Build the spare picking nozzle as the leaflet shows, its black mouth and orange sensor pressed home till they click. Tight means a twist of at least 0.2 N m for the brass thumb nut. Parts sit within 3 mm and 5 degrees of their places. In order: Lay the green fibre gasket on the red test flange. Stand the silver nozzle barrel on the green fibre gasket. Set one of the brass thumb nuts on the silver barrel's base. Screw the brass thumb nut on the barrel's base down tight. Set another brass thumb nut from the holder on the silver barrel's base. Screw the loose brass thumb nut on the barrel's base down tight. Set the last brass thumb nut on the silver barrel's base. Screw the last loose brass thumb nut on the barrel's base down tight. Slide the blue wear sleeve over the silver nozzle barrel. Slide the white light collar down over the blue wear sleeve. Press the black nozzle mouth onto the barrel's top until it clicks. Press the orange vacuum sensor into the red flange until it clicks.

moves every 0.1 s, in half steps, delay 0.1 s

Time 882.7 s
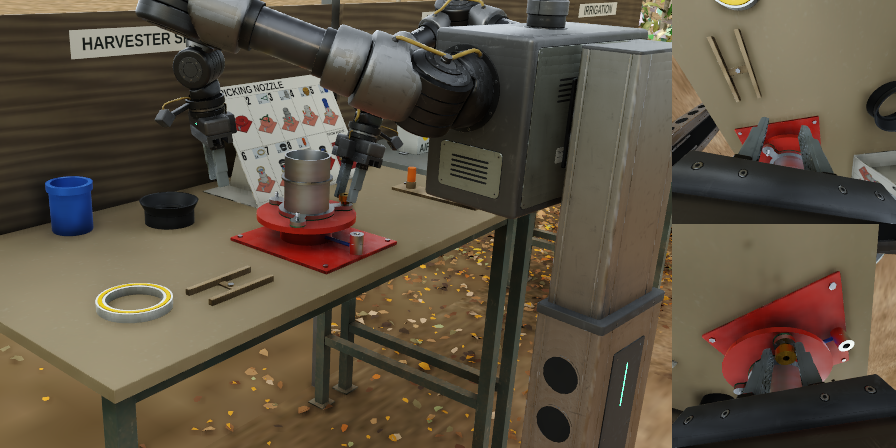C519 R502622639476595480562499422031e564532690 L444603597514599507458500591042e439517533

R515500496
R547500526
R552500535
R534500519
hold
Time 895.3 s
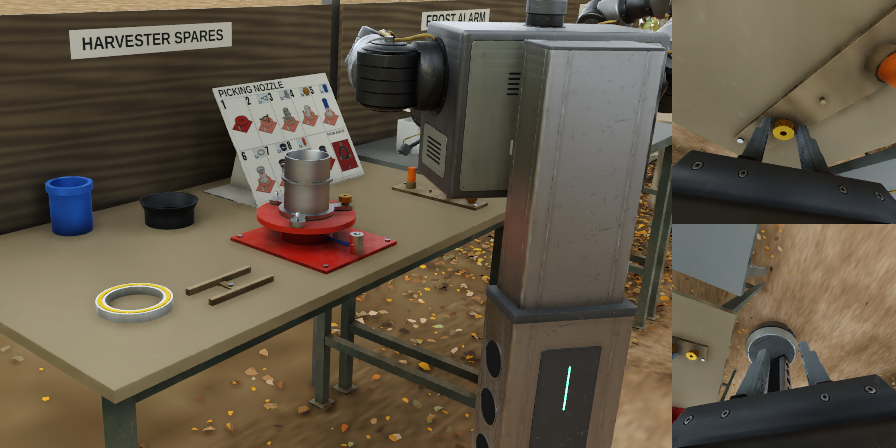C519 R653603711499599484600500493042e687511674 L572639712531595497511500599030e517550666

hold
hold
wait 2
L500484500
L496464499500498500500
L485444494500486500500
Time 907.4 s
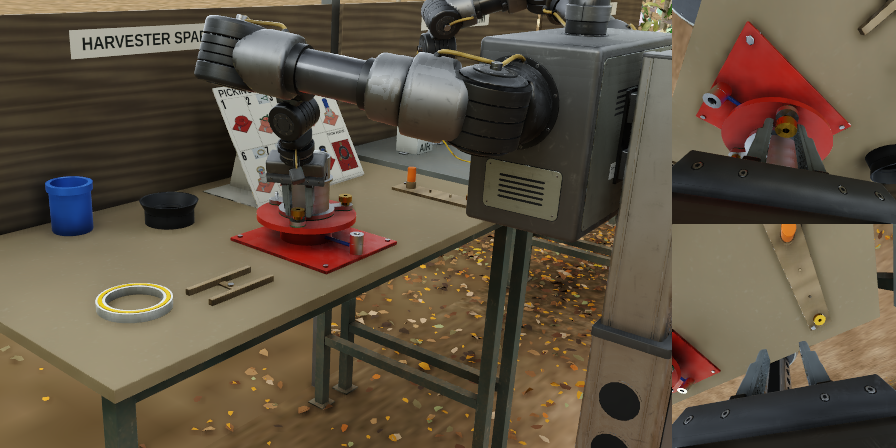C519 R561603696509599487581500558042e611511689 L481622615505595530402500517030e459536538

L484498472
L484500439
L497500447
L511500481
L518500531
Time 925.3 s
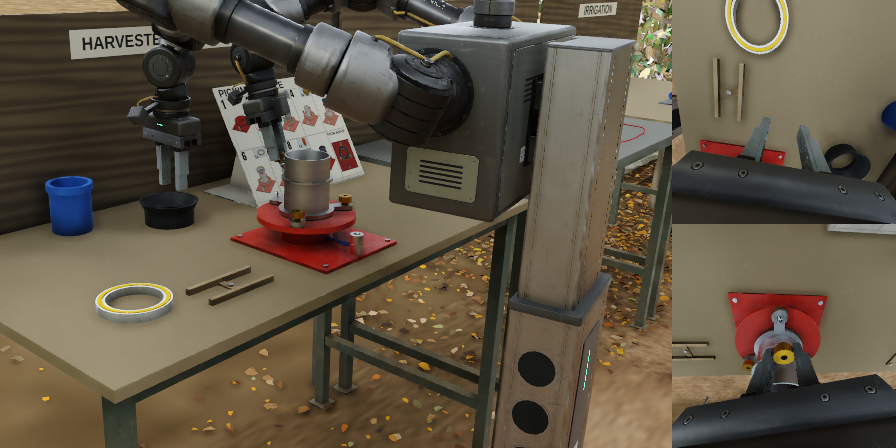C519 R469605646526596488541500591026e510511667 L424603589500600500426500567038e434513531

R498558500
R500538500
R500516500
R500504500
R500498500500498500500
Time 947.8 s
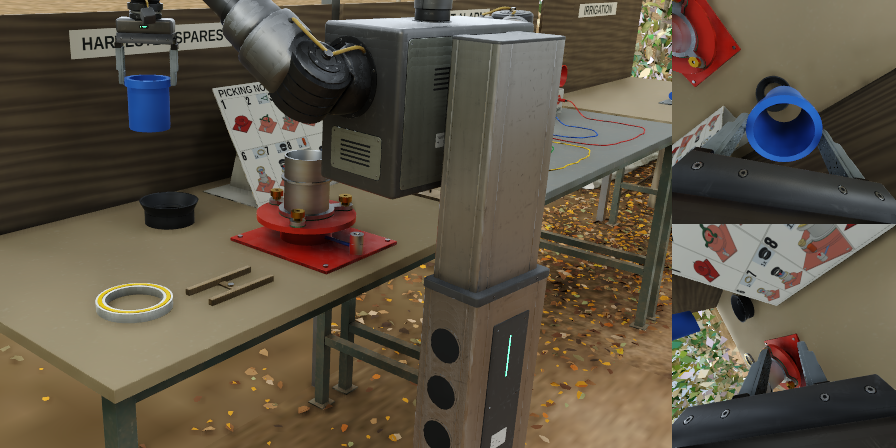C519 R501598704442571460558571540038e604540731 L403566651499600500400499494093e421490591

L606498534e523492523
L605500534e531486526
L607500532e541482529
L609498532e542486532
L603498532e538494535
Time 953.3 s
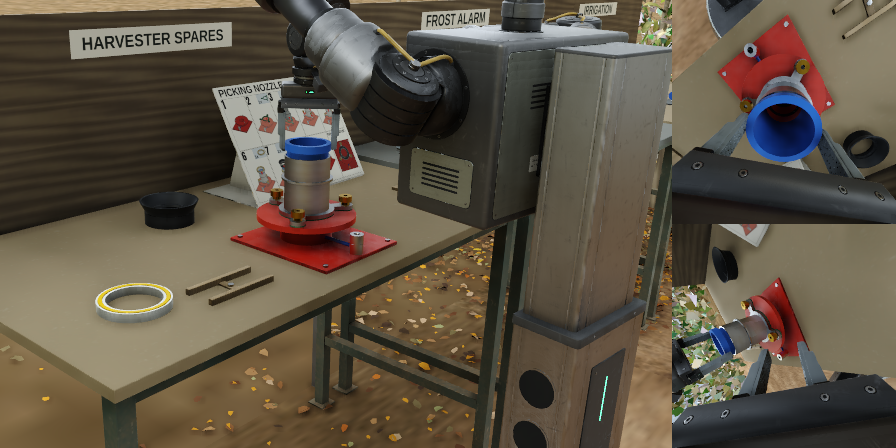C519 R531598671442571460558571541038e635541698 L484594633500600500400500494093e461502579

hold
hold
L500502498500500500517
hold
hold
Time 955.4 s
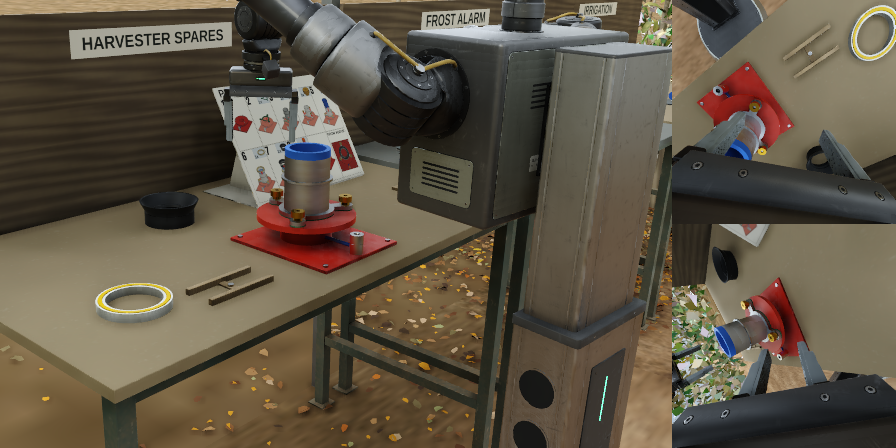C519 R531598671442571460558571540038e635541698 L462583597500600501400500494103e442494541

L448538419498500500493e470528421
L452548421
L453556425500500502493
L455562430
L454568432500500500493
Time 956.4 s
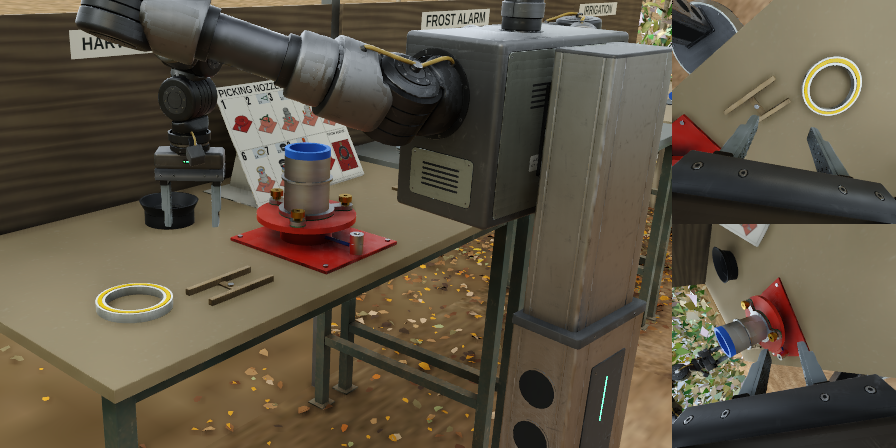C519 R531598671442571460558571541038e635540698 L436614559501600501400501495068e427520503

L468574451500500500493e496568453
L475562460
L484544472500500502493
L490524485
L497510494500500500493e501514492
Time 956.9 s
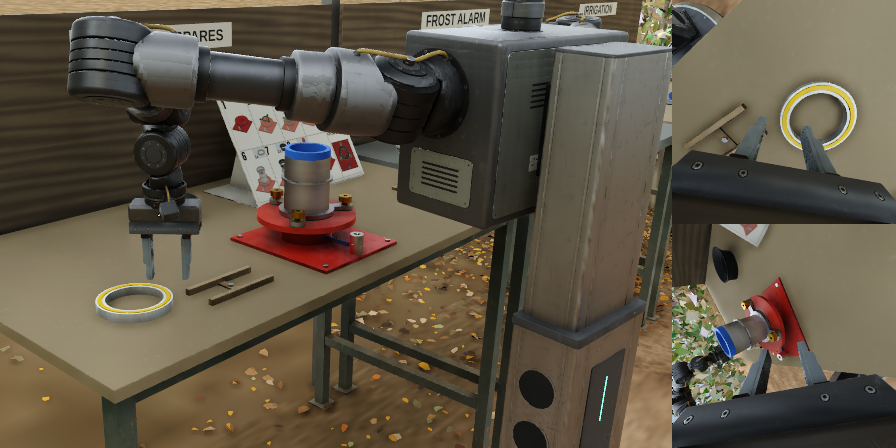C519 R531598671442571460558570541038e635540698 L429631547500600500400500495047e426535493

hold
L500500500500500500494
hold
L502504500
L502514500
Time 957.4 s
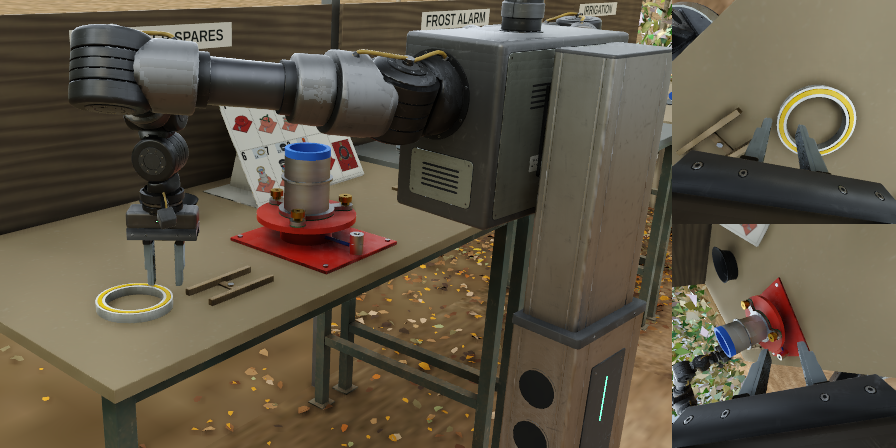C519 R531598671442571460558571541038e635541698 L428633546500600500400500495034e426537492

L502526500
L502532502e496522503
L500530500e497528504
L500524500
L500514500
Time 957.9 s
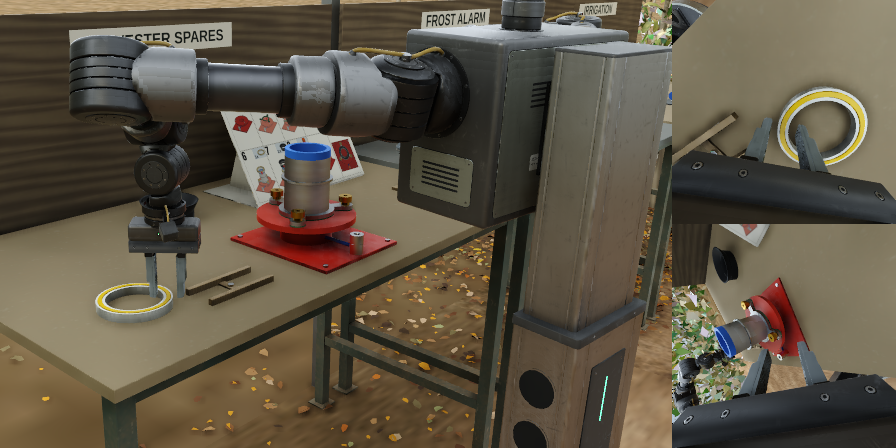C519 R531598671442571460558571541038e635540698 L429639546500600500400500495034e425541493

hold
hold
L500500500500500502494
hold
hold
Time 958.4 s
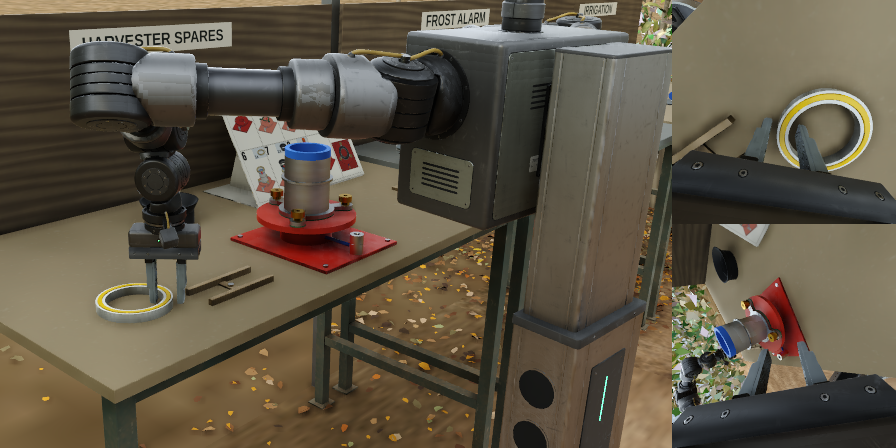C519 R531598671442571460558571541038e635541698 L429641546500600500400500495034e425542493

L502500500500500498494
hold
L500500500500500500494
hold
L500500500500500500494
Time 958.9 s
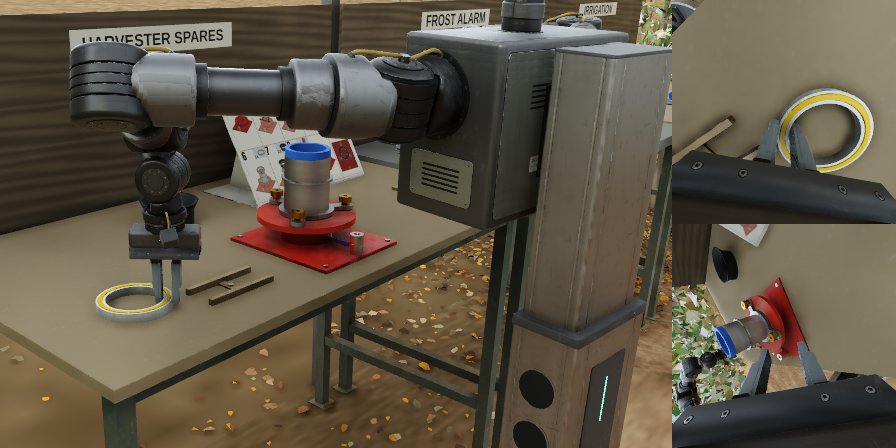C519 R531598671442571460558571541038e635541698 L429641546500600500400500495017e425543493

hold
hold
L500500500500500500504
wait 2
R487498488495500509500 L502480502
R471496474487500519500 L503460506500506502500
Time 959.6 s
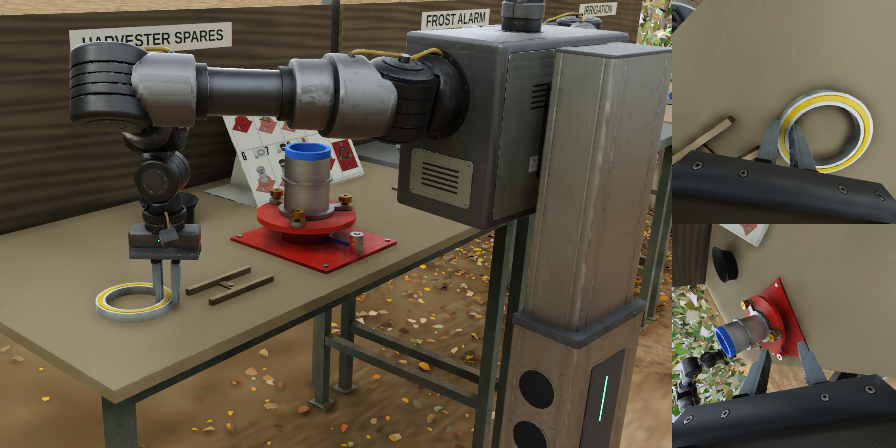C519 R531597670441570460558571540038e635541698 L429641546500600500400500495015e425543493

R453494458478500529500 L512436518500524502500
R441490444471498539500 L522420533500540500500
R434488437468498546500 L527410542500550500500
R430486436465500550500e472582500 L530406546498554500500e499438540
R431486439466502548500e460586497 L531404544498556500500e506418545
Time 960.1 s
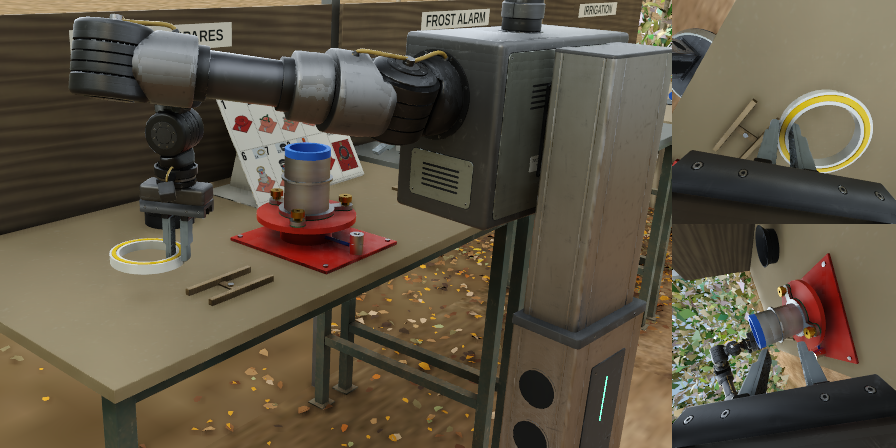C519 R516595657424538446531593522038e632553699 L433621554500600501403499525015e425535496

R441486446468502544500e455588492 L530404546498556500500e512410546
R457490458475500535500 L532406547500558500500e520410545
R471494472485500524500 L534408549500558500500e524416546
R486496486492500513500 L535412553500558500500e524428548
L539416559500558500500e531426553
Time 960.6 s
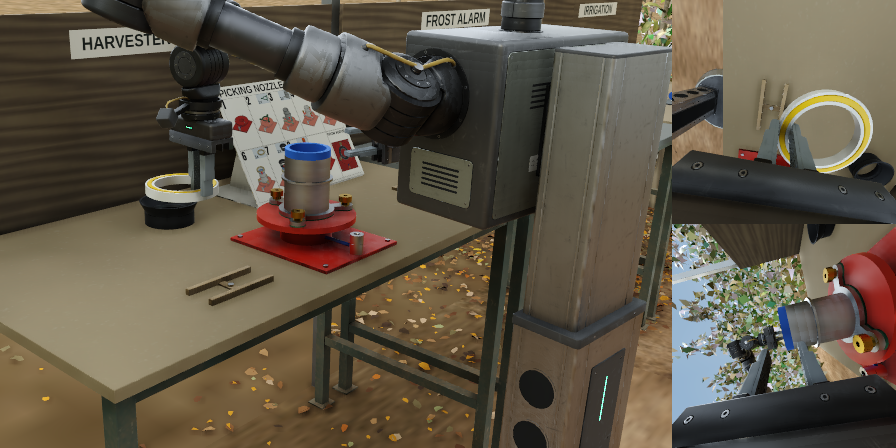C519 R504593646419501442501600501038e622572697 L442596566500600500429500571015e429512508

L542428566500560500500e538422561
L547442573500560500500e537434569
L552468579500558500500e530460583
L555490588500556500500e526476594
L557506592500556500500
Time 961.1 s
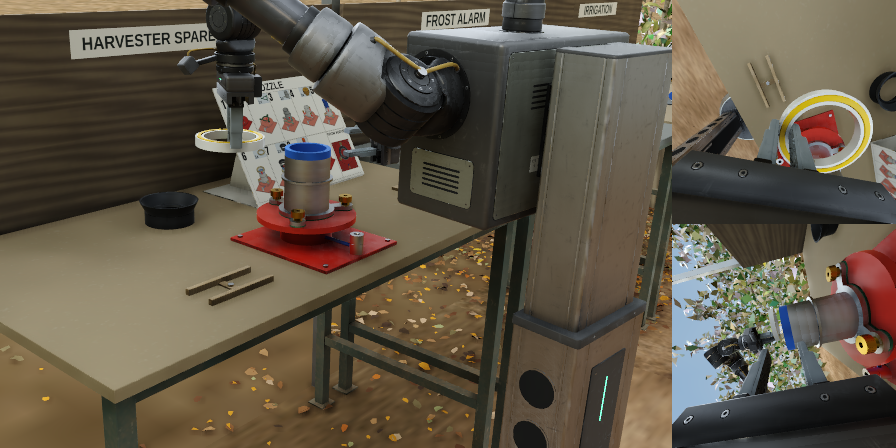C519 R504593646418500442500600500038e621574697 L455582585499600499477500597015e438495525

L559512592500554500500
L561518593502556500500
L559520590502554500500
L554520584502552500500
L549518575500546500500
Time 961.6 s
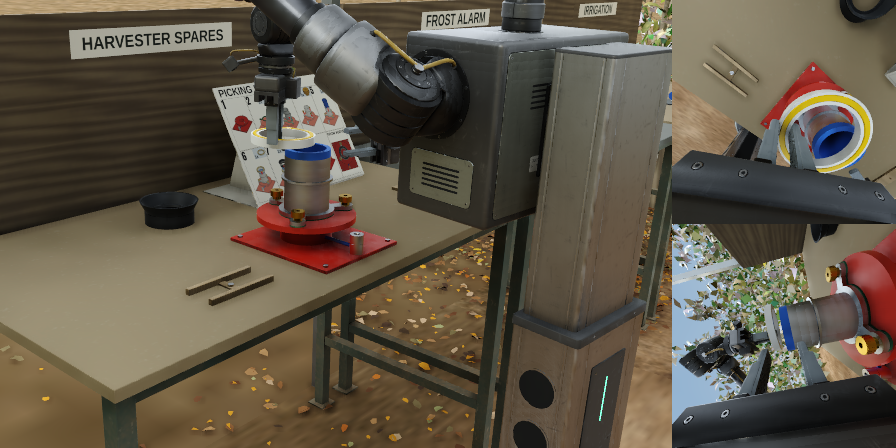C519 R504593646418500442500600500038e621574697 L470586610499600499528501596015e447494553

L535514555500534498500
L524510535502522498500
L510504517502512500500
hold
L500500498
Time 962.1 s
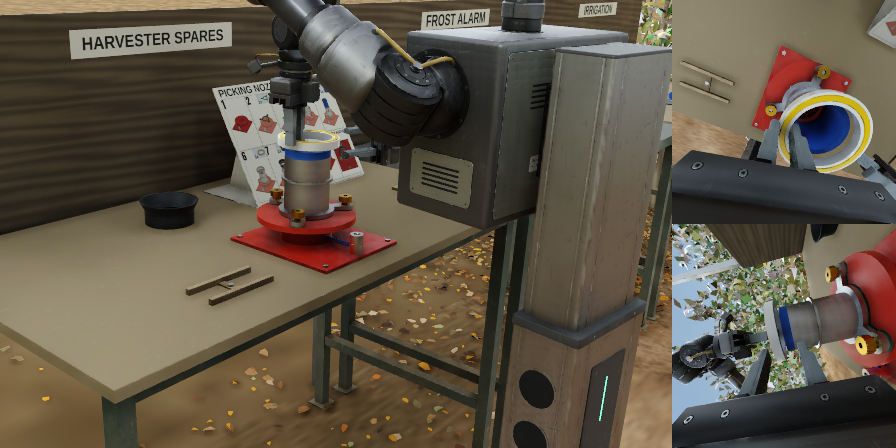C519 R504593646418500442500600500038e621574697 L477589621499600499550501587015e454497567

hold
R498500498 L500500500
R489500491 L498504500502500498500
R480500483 L496510499
R472500480 L496512497
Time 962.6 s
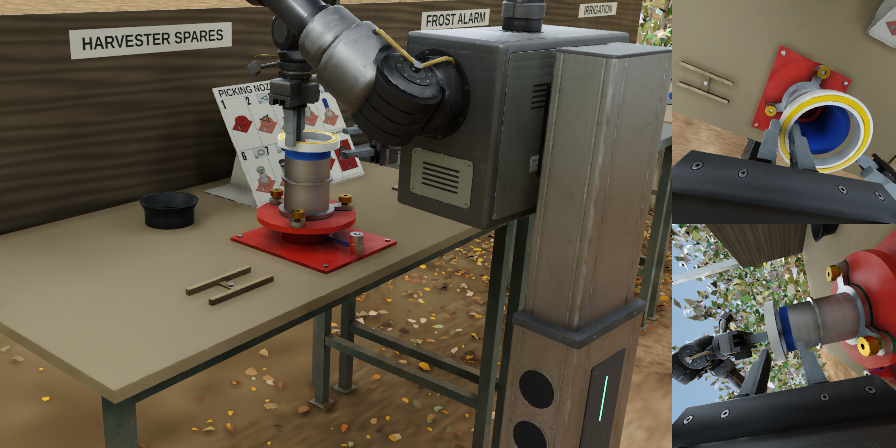C519 R502593645418500442500600500038e620574697 L477590621500600500550500587015e454497567

R470500480498502498500 L498512500
R474500481 L500510500
R480498483 L502508498
R487498490
hold
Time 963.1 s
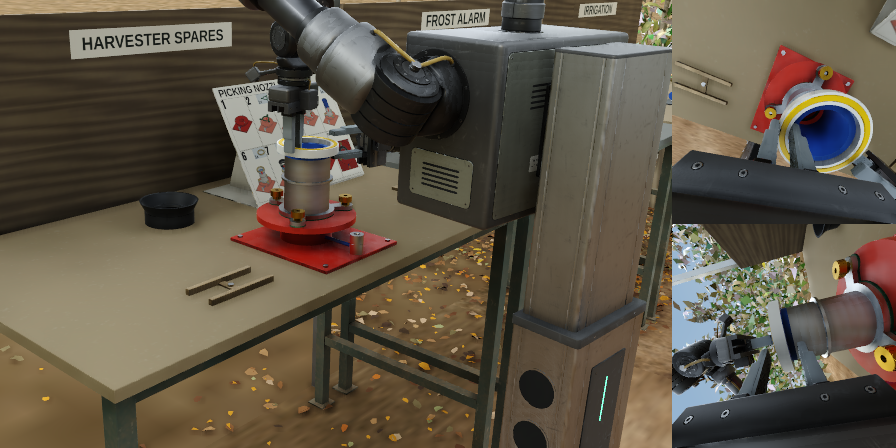C519 R496593640418500443501600499038e613576696 L477593620500600500550500587015e452499568

R500500498
R502500498500500500493
L500500500
R500500500
R500500500500500500493
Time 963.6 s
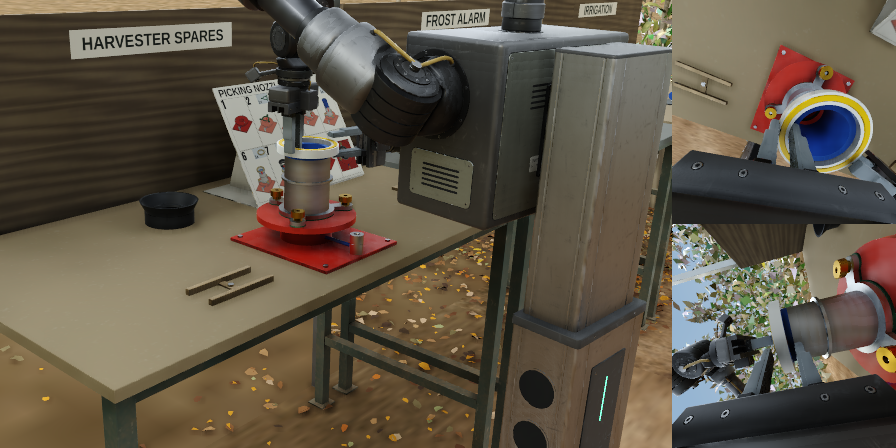C519 R495593640418500443501600499031e612577696 L477593620500600500550500587015e452499568

hold
R500500500500500500493
hold
R500500500500500500494
hold
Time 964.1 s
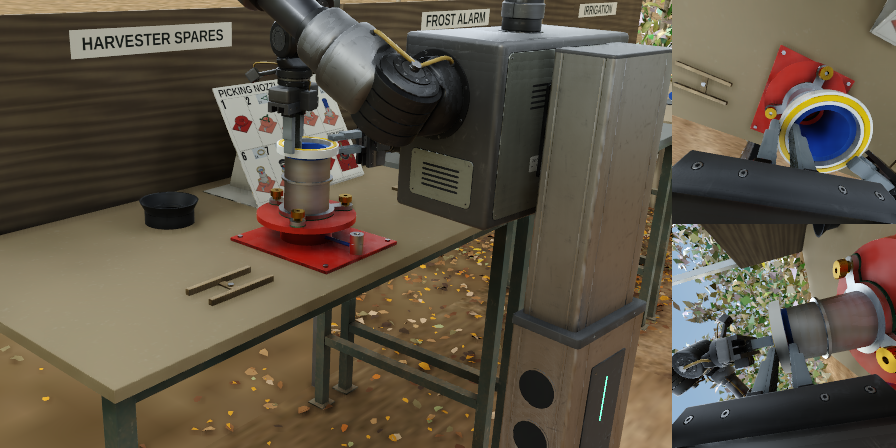C519 R495593640418500443501600499016e612577696 L477593620500600500550500587015e452499568

R500500500500500500494
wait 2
L500500498502500500511
hold
L500498500500500500500
L500498500
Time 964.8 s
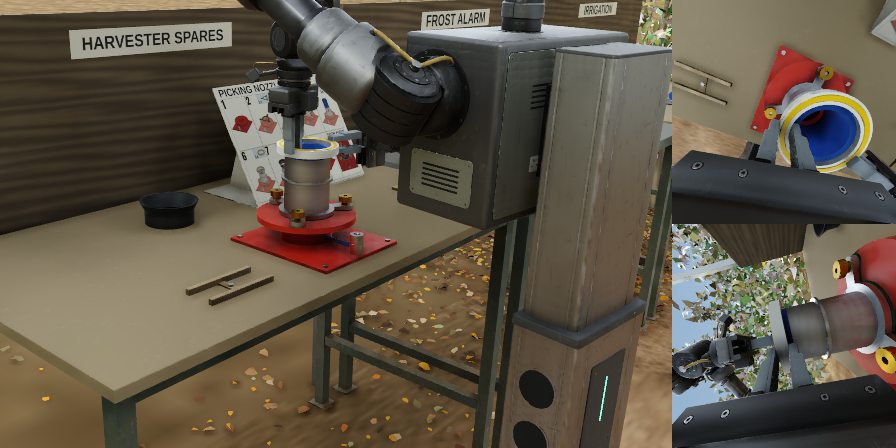C519 R495593640418500443501600500016e612577696 L477593620500600501550499587024e452499567

hold
hold
R500502498 L500494500
R500510498 L500482500
R500516500 L500474498
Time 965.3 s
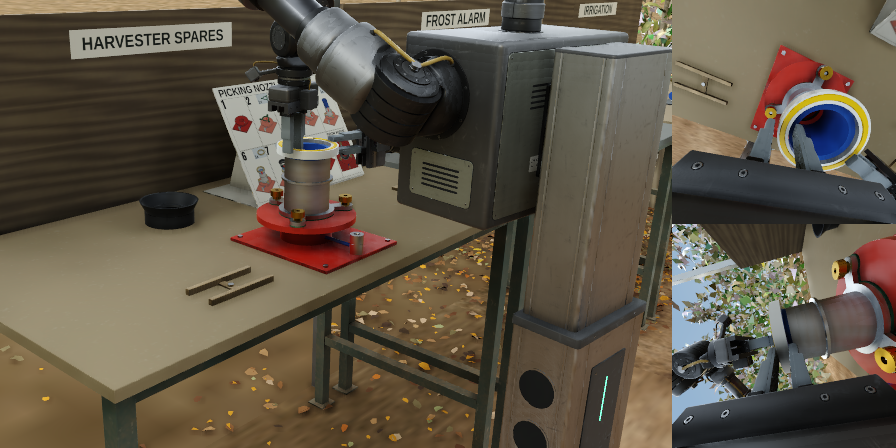C519 R495593640418500443501600500016e612577696 L477592620500600501550500587026e452499567

R500516500 L500474498
R500512498 L500482500
L500492500
hold
hold
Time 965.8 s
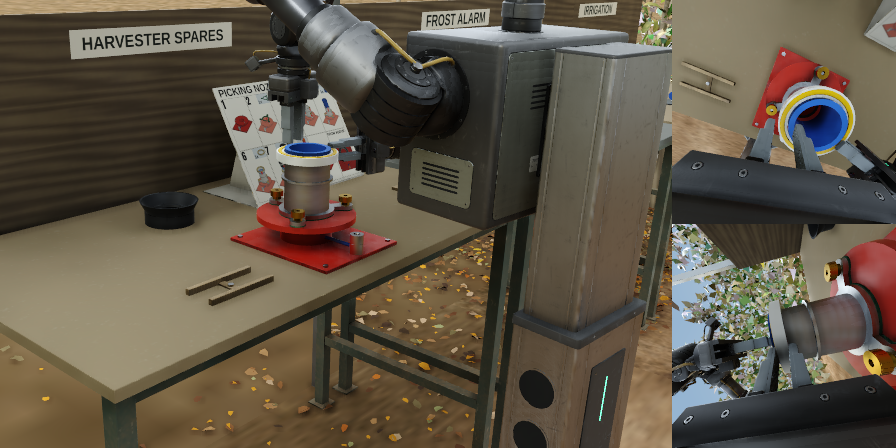C519 R495596640418500443501600500016e612579696 L477587620500600501550500587026e453496566

R500512500
R500526500
R500534500
R500534500
R500530500e497510496
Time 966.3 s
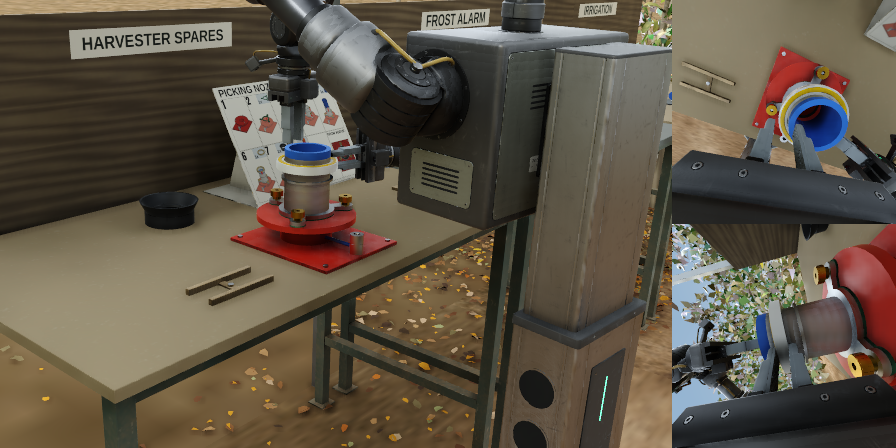C519 R495602640418500443501600500016e612581695 L477587620500600501550500587026e453496566

R500522498
R500512498
hold
hold
R500502500502500500515
hold
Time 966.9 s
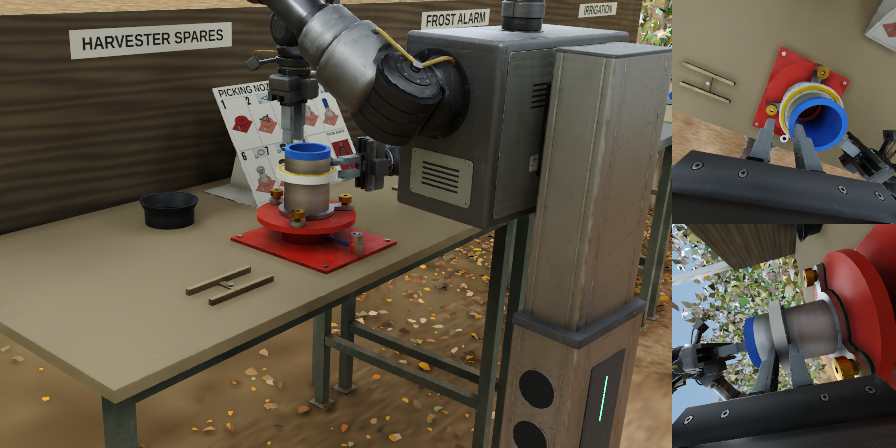C519 R495606640418500443500600499016e611583694 L477587620500600501550500587026e453496566

hold
hold
hold
hold
R507500505 L490498503502496498494
R520500515 L473500509504488497500
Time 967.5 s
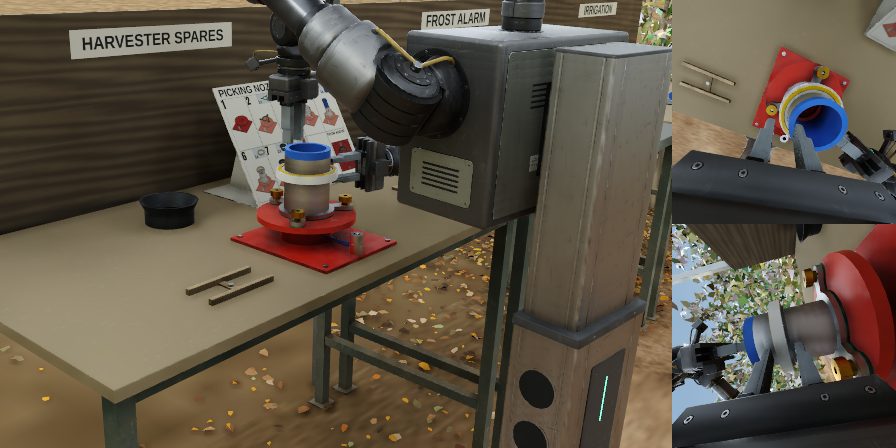C519 R495606640418500443500600500031e611583694 L477587620500600501550499587026e453496566

R533494524505500493500 L447500517509478495500
R538484531513498479500 L422500526515468494500
R536472531523496467500 L401498531519462494500
R529464528529496459500 L391500532521458495500e463524461
R527462526534496456500 L395512533523456497500
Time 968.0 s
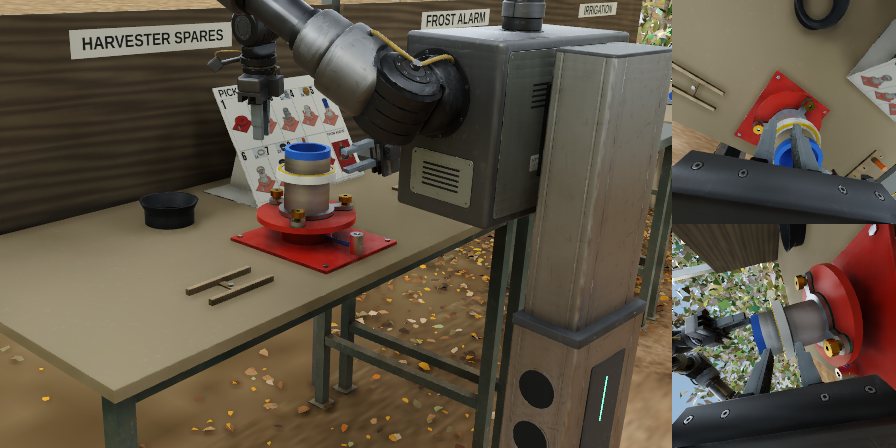C519 R504602647421521443517598511031e619572697 L458587627503599513525487596020e445501559

R529462528534496454500 L401532533524452499500
R528462532534496454493e475374509 L409556531524452499500
R528460532536496452500 L420574528526452501500
R528458532536496452500 L428586523526452503500
R530456532536496452500 L435594520524454505500
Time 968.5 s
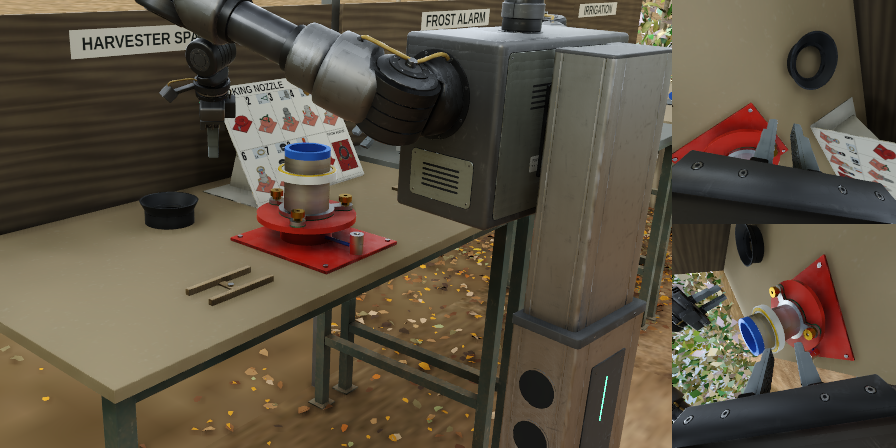C519 R512592655441566455553575540024e616540701 L434600635494594533483466593020e435514553

R532456532536496454493 L441592521521456509500e481572506
R534454533536496454500 L445588519519458509500e489566511
R532456532534496456494 L456572514517466508500
R528458530534496458500 L468554510513474508500
R523466523527496465497e440420450 L483530506507484505500
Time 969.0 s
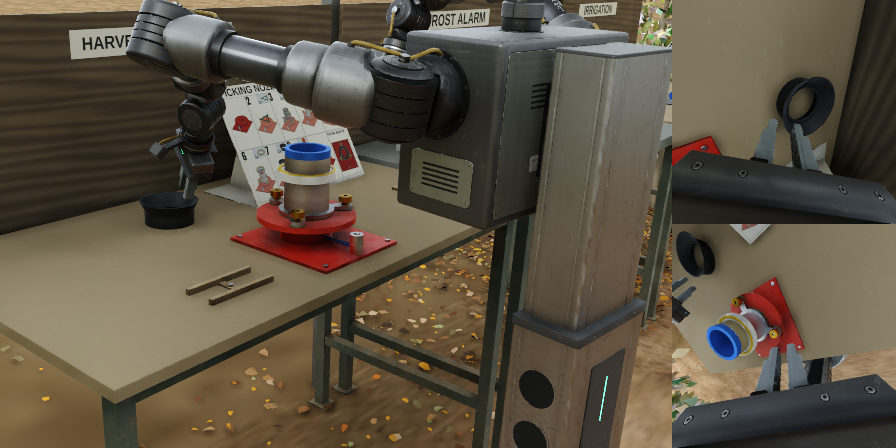C519 R521580664474594479574533559011e601511693 L419622639475587543455450574020e430533554

R516474516519496476500e459438456 L496514501
R511484509512498485497e474460470 L502502502
hold
hold
hold
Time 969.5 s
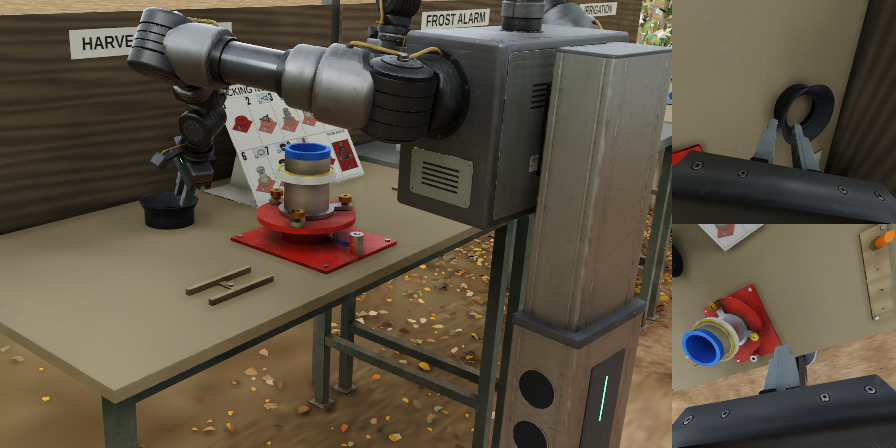C519 R524575667490599491576513564000e592498684 L418625640471585543453448571020e430537555

R500500500
L498506502
L495516507
L494526513
L492532517
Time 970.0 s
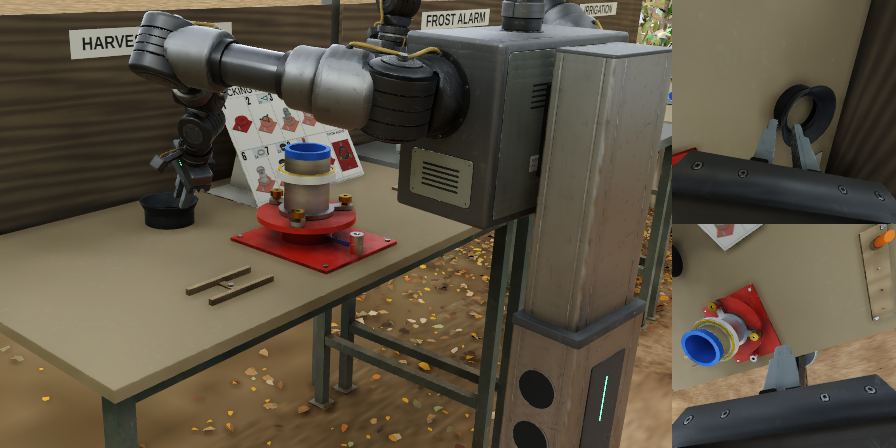C519 R524575667490599491576513564000e592498684 L417627641472586543453448571020e430538556

L490530515
L492526511
L495516507
hold
hold
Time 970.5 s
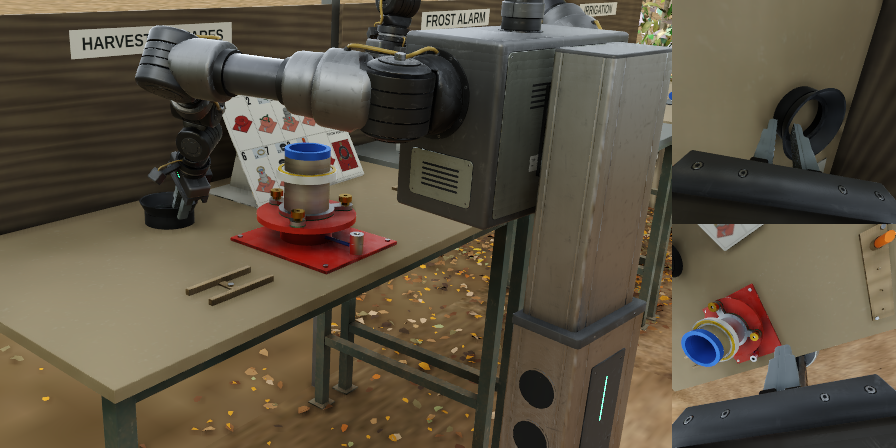C519 R524575667490599491576513564000e592498684 L415634644472586543453448571020e432544560

L500498500502500500492
hold
L500500500
L500500500500500500495
hold
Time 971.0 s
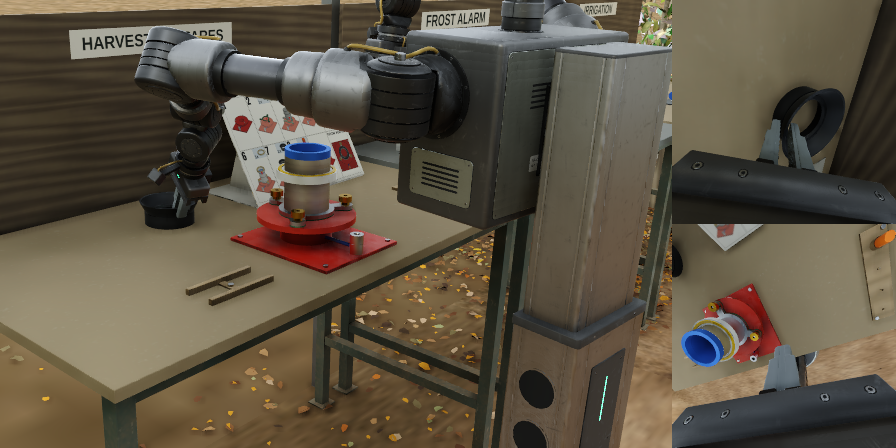C519 R524575667490599491576513564000e592498684 L415634644472585544453448571006e432544559

L500500500500500500497
hold
L500500500
hold
hold
R486498486498500502500 L502482500500502500500
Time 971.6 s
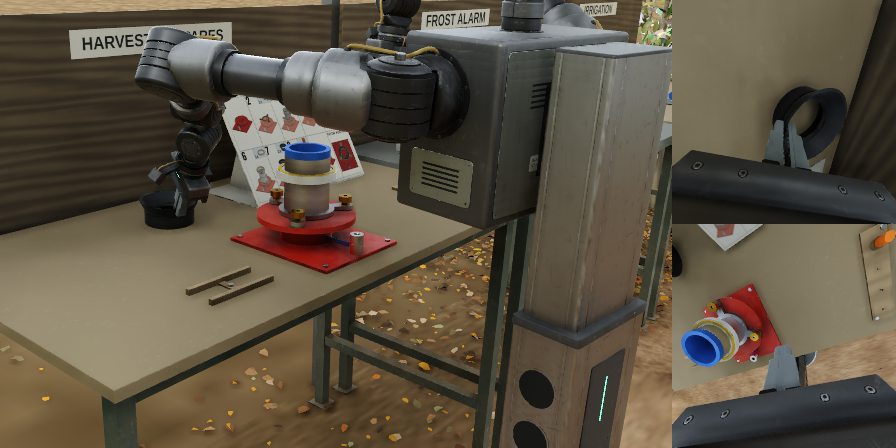C519 R524575667490599491576513564000e592498684 L415634644472585544453448571004e432544559

R468494470497500504500 L506460499500506500500
R446488449495500505500 L515434496500520500500e495448479
R430484432493500509500 L528418489500534500500
R425482428492500511500 L536402489500542500500
R428482432493500509500 L540398489500544500500
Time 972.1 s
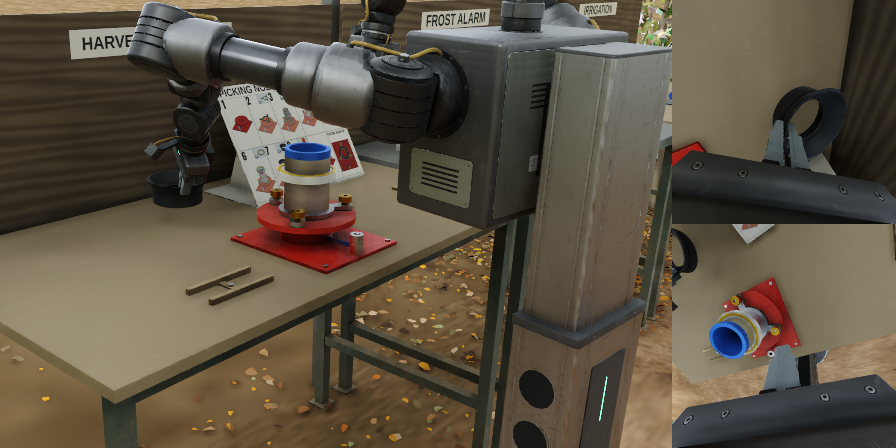C519 R511573656485598487575520563000e583498682 L420619643480585548466448578004e430534555

R444488446493500507500 L540396489500546500500
R464492465495500505500e474496484 L540398489500546500500e503436458
R484496484 L544396488502548500500e509434463
L550398486502550500500e510442467
R502498500 L555402481500550500500
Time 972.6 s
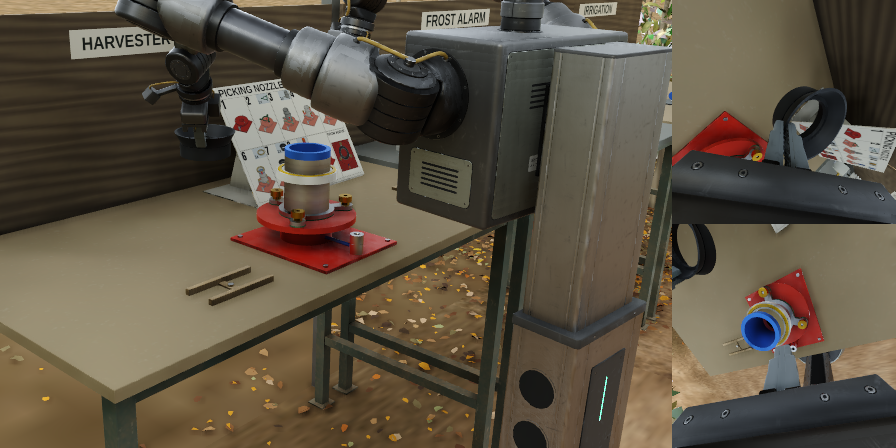C519 R500571646481597483574526562000e574497677 L430592640501585553502447585004e430518543

L561408478500552500500
R500500500 L576434474500554500500
L591460467500554500500
L602492463500550500500
L604512461500548498500e501494492
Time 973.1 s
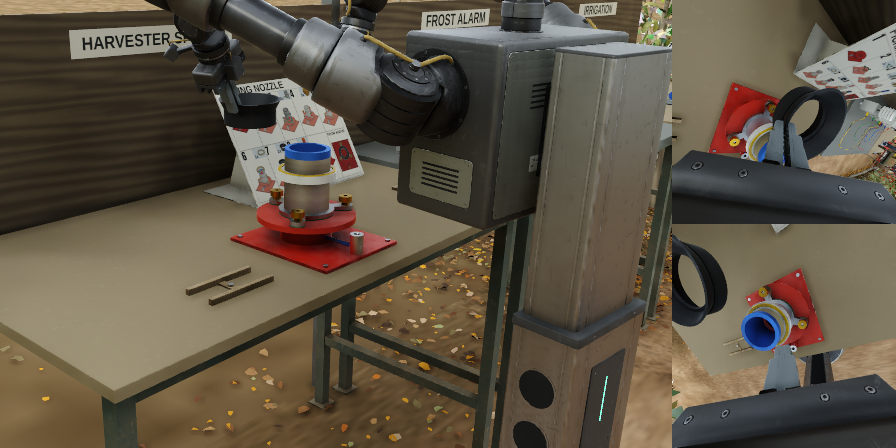C519 R500570646480597483574526562000e574498677 L450575632525585546541448575004e433507537

L598526462500544498500
L587528465500540498500
L566524474500530500500
L543516483500520500500
L521506493500510500500
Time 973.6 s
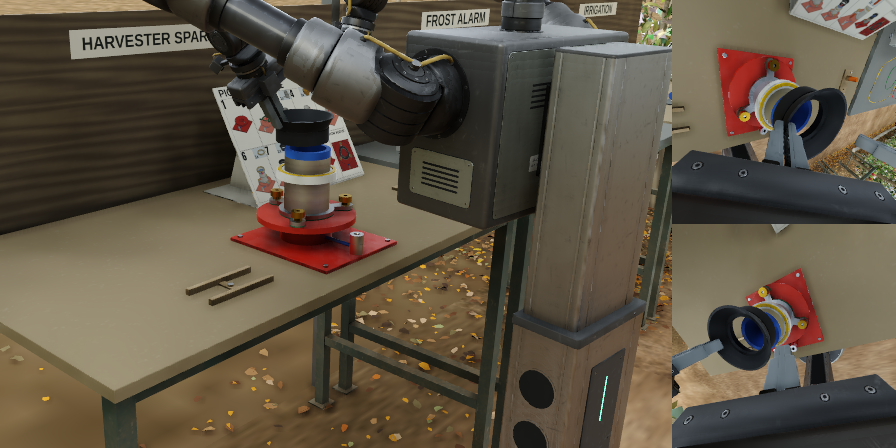C519 R500570646480597483574526562000e574498677 L472581624539585535564448556004e433507537

L506502497
hold
L500500500500500498500
L500498500
hold
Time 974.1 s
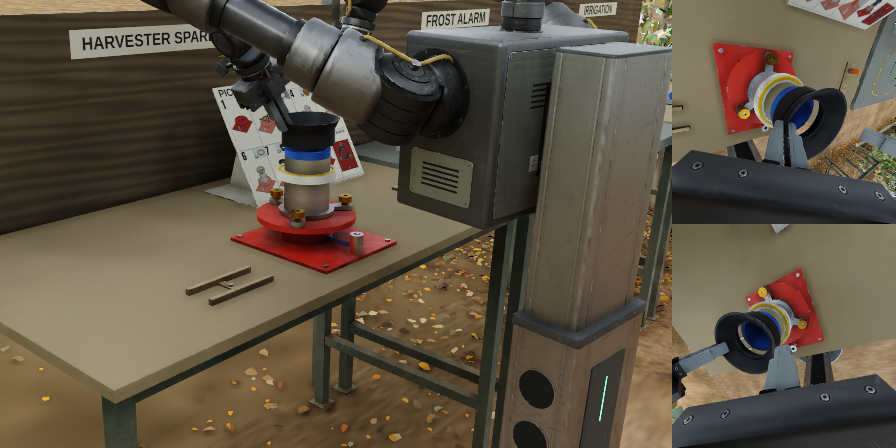C519 R500570646480597483574526562000e574498677 L474581623541585534565447555004e433508538

R500502500 L500500500
R495514495 L502504500497500504500
R489528489 L502508502495500505500
R486538486 L502512502
R484544486 L500514502
R487542488 L500518500500500500500
